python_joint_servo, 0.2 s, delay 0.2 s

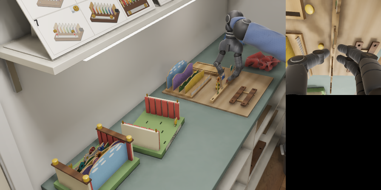R joints 14 20 60 81 28 -113 138, 449 -878 886, 16 19 -97, -69 72 3, 18, tips 0 -21 176, 15 19 178, -15 19 178. Torso joints 942. Base. Camera 1037 319 1595, -12 -84 -52, -98 19 -7
arm.servo_j([0.248, 0.354, 1.050, 1.411, 0.485, -1.977, 2.407])
arm.gripper.move(0.018)
arm.move_thumb(0.000, -0.021, 0.176)
arm.move_index(0.015, 0.019, 0.178)
arm.move_middle(-0.015, 0.019, 0.178)
torso.move(0.942)
base.move(0.000, 0.000, 0.000)

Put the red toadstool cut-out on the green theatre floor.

arm.servo_j([0.252, 0.347, 1.058, 1.388, 0.487, -1.945, 2.395])
arm.move_middle(-0.015, 0.020, 0.178)
